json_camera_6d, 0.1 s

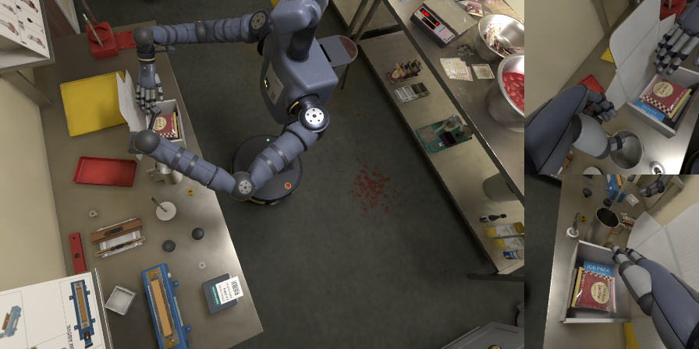R -437 -350 1121, -1 26 97, -16 95 -26, 30, tips 55 104 74, 27 144 97, 4 154 102, -18 145 98, -40 123 85. L -408 -115 969, 10 9 99, 96 24 -12, 28, tips 15 -25 124, 21 -68 125, 4 -69 125, -12 -69 121, -28 -71 109. Base. Camera 2062, 11 -33 -94
{"right": {"position": [-0.437, -0.350, 1.121], "rotation": [0.988, 0.154, -0.031, -0.157, 0.953, -0.258], "gripper": 0.030, "thumb": [0.055, 0.104, 0.074], "index": [0.027, 0.144, 0.097], "middle": [0.004, 0.154, 0.102], "ring": [-0.018, 0.145, 0.098], "little": [-0.040, 0.123, 0.085]}, "left": {"position": [-0.408, -0.115, 0.969], "rotation": [0.249, -0.966, 0.066, 0.963, 0.240, -0.124], "gripper": 0.028, "thumb": [0.015, -0.025, 0.124], "index": [0.021, -0.068, 0.125], "middle": [0.004, -0.069, 0.125], "ring": [-0.012, -0.069, 0.121], "little": [-0.028, -0.071, 0.109]}, "base": [0.000, 0.000, 0.000]}

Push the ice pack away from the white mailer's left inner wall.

{"right": {"position": [-0.443, -0.328, 1.127], "rotation": [0.996, 0.063, 0.063, -0.051, 0.983, -0.178], "gripper": 0.030, "thumb": [0.056, 0.103, 0.074], "index": [0.027, 0.144, 0.097], "middle": [0.004, 0.154, 0.102], "ring": [-0.018, 0.145, 0.097], "little": [-0.040, 0.123, 0.085]}, "left": {"position": [-0.417, -0.110, 0.964], "rotation": [0.170, -0.984, -0.044, 0.984, 0.172, -0.043], "gripper": 0.028, "thumb": [0.015, -0.025, 0.124], "index": [0.021, -0.068, 0.125], "middle": [0.004, -0.069, 0.125], "ring": [-0.012, -0.069, 0.121], "little": [-0.027, -0.071, 0.109]}, "base": [0.000, 0.000, 0.000]}
